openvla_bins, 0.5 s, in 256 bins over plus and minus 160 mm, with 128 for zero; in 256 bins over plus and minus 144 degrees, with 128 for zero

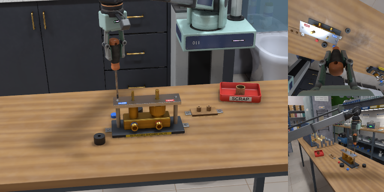R -89 -131 1387, 3 89 46, -88 24 -41, 30. Base. Camera 798, -2 -89 -46

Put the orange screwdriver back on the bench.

199 112 111 125 94 108 56 128 128 128
